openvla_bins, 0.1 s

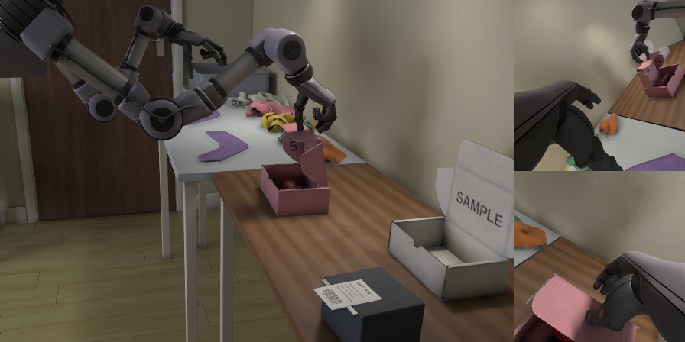R 133 -111 1299, -13 87 47, 96 -1 29, 34, tips 15 21 125, 23 70 126, 5 70 126, -11 40 66, -27 37 59. L -157 -319 1644, 36 92 17, -87 26 42, 96, tips 15 12 123, 26 -105 124, 5 -107 125, -11 -40 66, -27 -37 59. Base. Camera 508, 3 -95 -32

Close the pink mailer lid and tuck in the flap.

130 130 129 128 128 128 79 129 127 127 128 128 128 128 128 128 128 128 128 128 128 128 128 128 128 128 128 128 255 128 128 128 128 128 128 128 128 128 128 128 128 128 128 128 128 128 128
